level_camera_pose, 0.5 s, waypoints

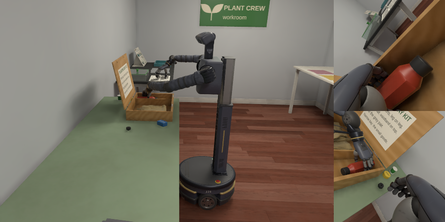R -45 575 2678, -13 99 -7, -87 -14 -46, 72, tips 15 3 125, 21 90 125, 4 90 126, -13 91 122, -27 91 109. L -183 748 2451, -26 95 14, 13 18 -98, 65, tips 15 -7 124, 21 -87 126, 4 -87 125, -13 -87 122, -28 -89 109. Base. Camera 1588, 1 33 94, 100 -2 0
R489644919487599493413486454072t500500500i500500500m500500500r500500500l500500500 L454687863474595514513518402065t500500500i500500500m500500500r500500500l500500500 B500500500

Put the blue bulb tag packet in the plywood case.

Rl500501500 L457657858475596514514518403066t500501500i500499500m500499500r500499500
